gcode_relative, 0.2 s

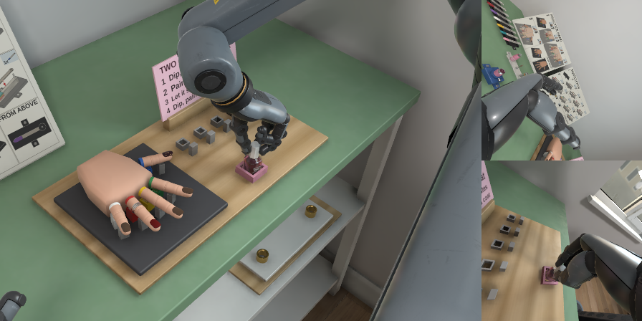R 414 -364 72, 0 1 -100, -58 -81 -1, 8, tips 17 34 124, 24 57 124, 6 59 125, -13 40 59. L 441 168 267, 48 -86 15, -86 -43 28, 96, tips 17 13 122, 29 -106 123, 6 -107 125, -18 -107 121. Base. Camera 133 280 702, 31 -65 -69, -87 -49 8

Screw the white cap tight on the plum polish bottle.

T1 G91 G1 X-0.6 Y-0.3 Z-0.3 A0.2 B0.3 C-22.5 S0.0
T1 M100 (ring) 0.0 0.5 -0.9
